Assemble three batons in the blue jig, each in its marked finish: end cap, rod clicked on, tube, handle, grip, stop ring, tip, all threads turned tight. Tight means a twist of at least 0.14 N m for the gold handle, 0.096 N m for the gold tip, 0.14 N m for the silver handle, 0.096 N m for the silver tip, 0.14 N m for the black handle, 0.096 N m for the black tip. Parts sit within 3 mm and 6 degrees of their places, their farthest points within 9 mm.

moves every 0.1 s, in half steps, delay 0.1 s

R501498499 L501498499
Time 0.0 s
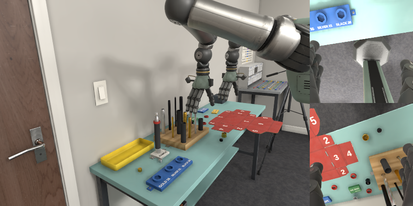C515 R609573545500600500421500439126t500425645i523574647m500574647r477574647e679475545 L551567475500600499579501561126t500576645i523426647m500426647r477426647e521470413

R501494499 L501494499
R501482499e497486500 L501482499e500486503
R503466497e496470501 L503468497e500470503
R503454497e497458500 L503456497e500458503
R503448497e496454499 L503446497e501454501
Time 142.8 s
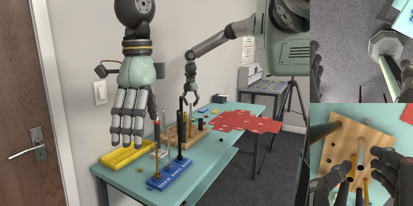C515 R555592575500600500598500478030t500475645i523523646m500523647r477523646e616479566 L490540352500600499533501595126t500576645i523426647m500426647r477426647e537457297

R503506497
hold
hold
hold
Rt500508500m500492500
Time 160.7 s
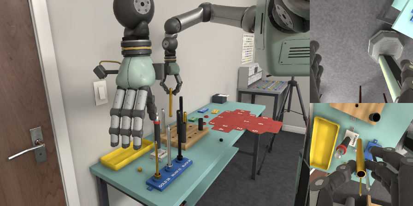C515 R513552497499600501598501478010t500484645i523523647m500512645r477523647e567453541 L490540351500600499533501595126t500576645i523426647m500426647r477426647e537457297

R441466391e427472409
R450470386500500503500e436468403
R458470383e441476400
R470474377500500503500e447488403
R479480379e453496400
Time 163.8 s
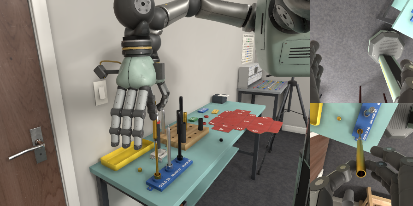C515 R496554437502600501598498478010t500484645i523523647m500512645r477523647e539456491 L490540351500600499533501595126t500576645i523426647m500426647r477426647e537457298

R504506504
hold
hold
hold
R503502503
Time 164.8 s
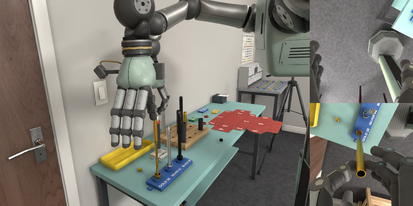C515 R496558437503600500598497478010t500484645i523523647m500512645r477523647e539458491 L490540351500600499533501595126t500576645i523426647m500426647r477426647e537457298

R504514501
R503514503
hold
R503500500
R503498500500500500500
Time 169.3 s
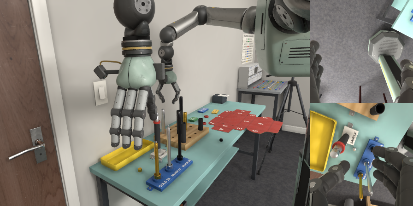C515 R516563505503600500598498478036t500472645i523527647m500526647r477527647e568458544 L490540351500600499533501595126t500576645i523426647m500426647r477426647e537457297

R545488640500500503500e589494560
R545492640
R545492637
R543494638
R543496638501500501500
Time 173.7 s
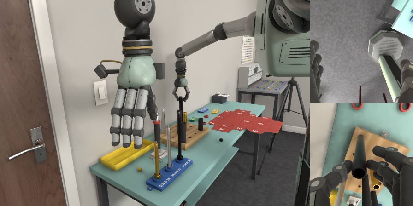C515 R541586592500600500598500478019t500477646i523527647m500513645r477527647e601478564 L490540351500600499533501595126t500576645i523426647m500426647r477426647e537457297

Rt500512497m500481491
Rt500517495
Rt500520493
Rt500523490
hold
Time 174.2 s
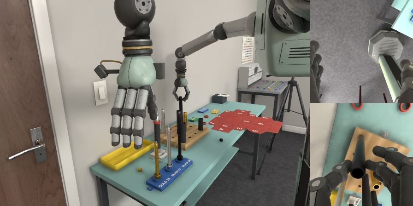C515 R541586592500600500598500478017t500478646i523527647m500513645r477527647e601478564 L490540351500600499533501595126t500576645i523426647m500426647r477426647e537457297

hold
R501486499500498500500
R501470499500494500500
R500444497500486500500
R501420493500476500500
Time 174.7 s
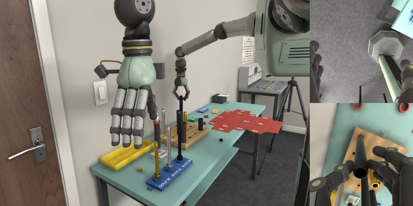C515 R541582592500600500598500482017t500481645i523527647m500516646r477527647e603476564 L490540352500600499533501595126t500576645i523426647m500426647r477426647e537457297

R500398483501460501500
R498386467500446500500
R495388445500438500500
R492398425500436500500
R490412414499438499500e503448491
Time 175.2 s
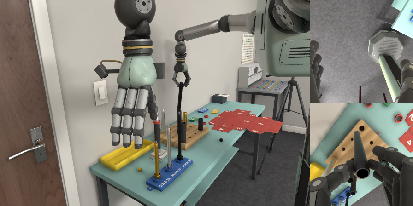C515 R540554583500600501596500526017t500481644i523527647m500516646r477527647e610465564 L490540352500600499533501595126t500576645i523426647m500426647r477426647e537457297

R487418405499436499500e493442487
R488426398499436499500e490440485
R488432393499436499500e483438480
R488438393500436500500e479438476
R488442390500436500500e473436470
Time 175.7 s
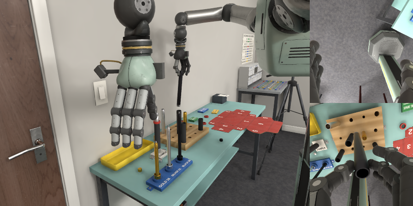C515 R536534556500600501564499577017t500482644i523527647m500516646r477527647e608448560 L490540351500600499533501595126t500576645i523426647m500426647r477426647e537457297

R488448390499438499500e467438468
R487450388499438499500e463444466
R485452387499438499500e462452465
R487454386497438500500e460444455
R485454384499436501500e461436445
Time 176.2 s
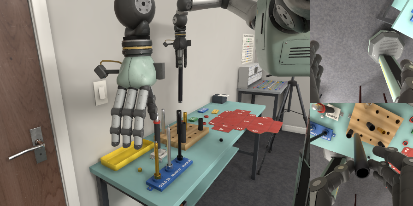C515 R532521526500600502509498600017t500482644i523527647m500517646r477527647e600433550 L490540351500600499533501595126t500576645i523426647m500426647r477426647e537457297

R487454386499436501500e459442442
R487458383499436499500e454454444
R487462386499438499500e453462442
R487468388499440501500e454466441
R488474395499448501500e459470442
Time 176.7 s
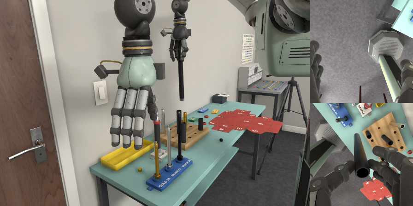C515 R528510494500600502451498587017t500482644i523527647m500517646r477527647e588419534 L490540351500600499533501595126t500576645i523426647m500426647r477426647e537457298

R492486411497458500500
R494500432497470500500
R497508458499484501500
R498512479499492501500
R503508494
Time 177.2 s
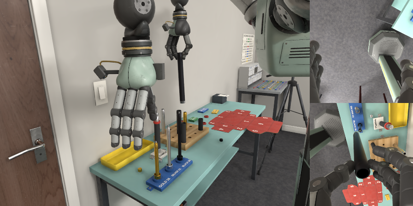C515 R525509474499600501427498569017t500482644i523527647m500517646r477527647e580417525 L490540351500600499533501595126t500576645i523426647m500426647r477426647e537457298

hold
hold
hold
hold
hold
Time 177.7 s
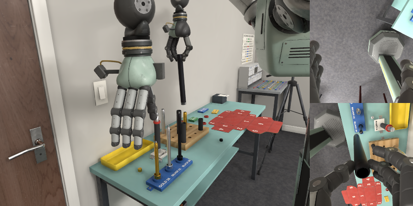C515 R526510474499600501427499568017t500482644i523527647m500517646r477527647e580417525 L490540351500600499533501595126t500576645i523426647m500426647r477426647e537457297

R503498503
R504498504
hold
hold
hold
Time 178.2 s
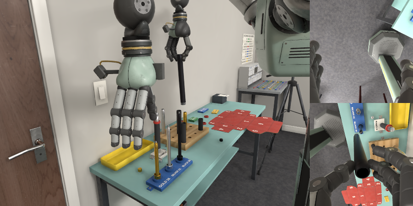C515 R526510474499600501427499568017t500482644i523527647m500517646r477527647e580417525 L490540351500600499533501595126t500576645i523426647m500426647r477426647e537457297

hold
hold
R506498500
R507498499501500501500
R510496496504500504500
R511496494504500504500
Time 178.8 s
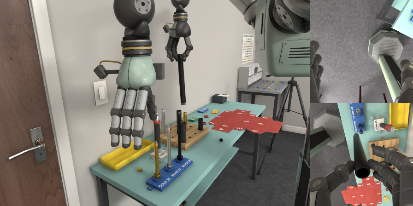C515 R526510474498600502427497568017t500482644i523527647m500517646r477527647e580417524 L490540351500600499533501595126t500576645i523426647m500426647r477426647e537457297

R513496493504500504500
R514498494504500504500
R511498494504500504500
R511498494504500504500
R510498496
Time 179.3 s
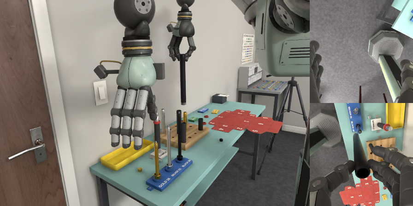C515 R529510472494600507427491568017t500482644i523527647m500517646r477527647e581415523 L490540351500600499533501595126t500576645i523426647m500426647r477426647e537457298

R508496497500500503500
R507496499
R506498500501500501500
hold
hold
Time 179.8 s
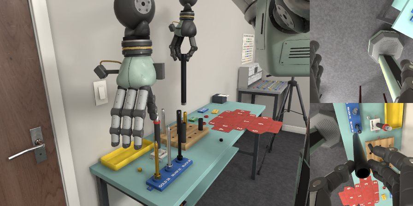C515 R529510471493599507427489568017t500482644i523527647m500517646r477527647e581415522 L490540351500600499533501595126t500576645i523426647m500426647r477426647e537457298

hold
R503500503
R501502504
R499506504
R496510504
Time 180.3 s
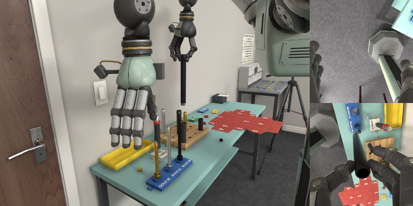C515 R529511471492599507427489568017t500482644i523527647m500517646r477527647e580415522 L490540351500600499533501595126t500576645i523426647m500426647r477426647e537457298

R494514506
R493514507
R493516507
R493516507
R494514506
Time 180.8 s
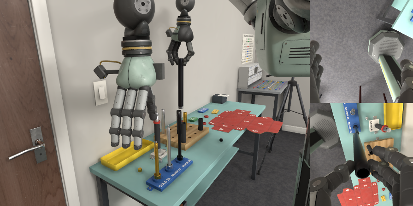C515 R526516473493599507427490568017t500482644i523527647m500517646r477527647e577418523 L490540351500600499533501595126t500576645i523426647m500426647r477426647e537457297

R496510504
R497506503
R500504503
hold
hold
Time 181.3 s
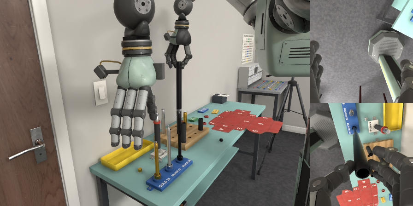C515 R524518473493599507427490568017t500482644i523527647m500517646r477527647e576419523 L490540351500600499533501595126t500576645i523426647m500426647r477426647e537457297

hold
hold
R503498503
R503506503
R504514501
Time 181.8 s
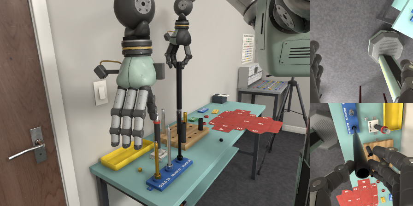C515 R524519473492599507427489568017t500482644i523527647m500517646r477527647e575419523 L490540351500600499533501595126t500576645i523426647m500426647r477426647e537457297

R504518501
R504518501
R504516501e490504496
R504514501e491504494
R504508501e494504497
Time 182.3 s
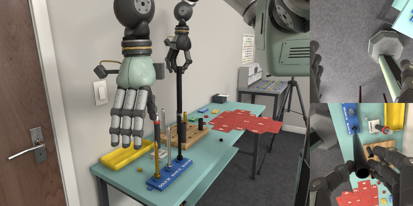C515 R525524473492599507427489568017t500482644i523527647m500517646r477527647e573421523 L490540351500600499533501595126t500576645i523426647m500426647r477426647e537457297

hold
hold
hold
hold
R501506501
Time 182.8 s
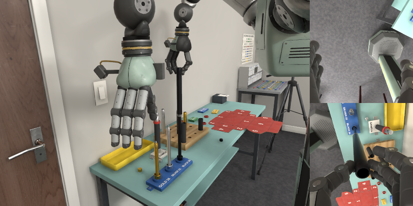C515 R525525473493599507427490568017t500482644i523527647m500517646r477527647e573421523 L490540351500600499533501595126t500576645i523426647m500426647r477426647e537457297

R501516501
R504528501
R504540501
R501556501
R501568501
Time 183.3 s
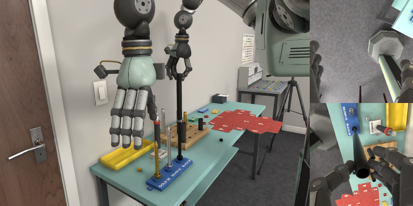C515 R524535473493599507427490568017t500482644i523527647m500517646r477527647e568426523 L490540351500600499533501595126t500576645i523426647m500426647r477426647e537457297

R503580503
R503586500e456548490
R503590500
R503588500
R503582503
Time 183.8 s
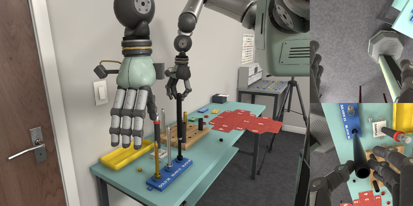C515 R524559473493599507427490568017t500482644i523527647m500517646r477527647e556441521 L490540351500600499533501595126t500576645i523426647m500426647r477426647e537457297

R503574503
R504560501
R504546501
R503530500
R503520500
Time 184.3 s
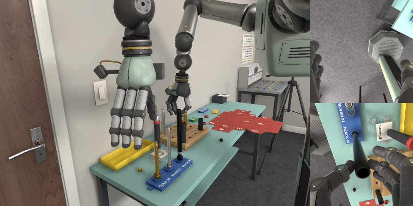C515 R524575473493599507427490568017t500482644i523527647m500517646r477527647e550452519 L490540351500600499533501595126t500576645i523426647m500426647r477426647e537457297

hold
R503500503
hold
R504498501
hold
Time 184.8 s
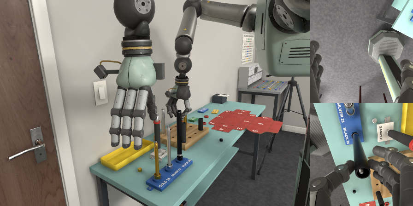C515 R524576473492599507427490568017t500482644i523527647m500517646r477527647e550453519 L490540351500600499533501595126t500576645i523426647m500426647r477426647e537457297

hold
hold
R504502501
R504506501
R503508500
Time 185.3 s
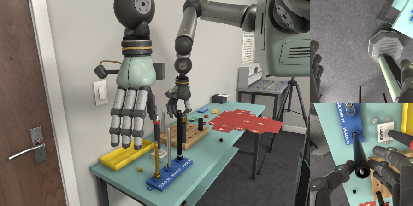C515 R524577473492599507427490568017t500482644i523527647m500517646r477527647e549454519 L490540351500600499533501595126t500576645i523426647m500426647r477426647e537457297

R501508501
R503508503
R504506501
R504504501
hold
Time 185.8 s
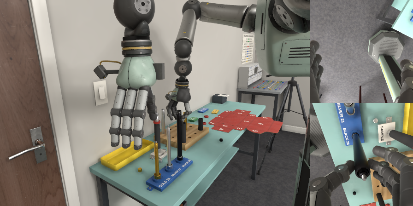C515 R524579473492599507427490568017t500482644i523527647m500517646r477527647e549456519 L490540351500600499533501595126t500576645i523426647m500426647r477426647e537457297

hold
R503498500500520500500
R500500500500546500500e496526504
R499500499501578501500
R499498501501602501500
R499498501500612500500
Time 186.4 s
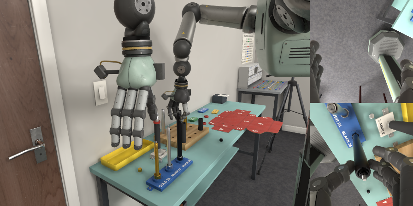C515 R524579473496599510463489592017t500482644i523527647m500517646r477527647e547461520 L490540351500600499533501595126t500576645i523426647m500426647r477426647e537457297

R499500504500616500500
R499498504501616501500
R499498504501616501500e501522510
R499500504500614503500
R500498506500614503500
